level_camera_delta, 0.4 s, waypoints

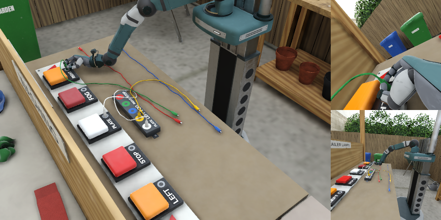R -527 961 1407, -77 17 -61, -61 4 79, 1, tips 19 34 107, 19 54 110, 7 45 63. Base. Camera 1005, 0 67 74, 100 0 0

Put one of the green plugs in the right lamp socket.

R502503500500500499509t500492500i499510499m500500501 B500500500
